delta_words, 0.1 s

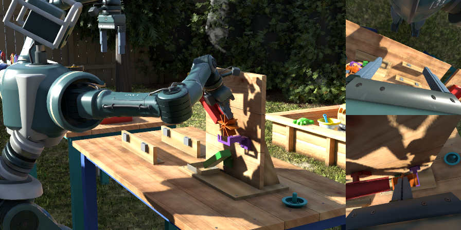R 184 336 1697, 41 83 38, 46 17 -87, 2. L -214 123 1825, -1 100 0, -61 -1 80, 110. Base. Camera 594, 0 19 98, 100 1 0

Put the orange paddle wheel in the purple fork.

R left 3 down 13 away 7 tipaway 0 close 1 B500500500
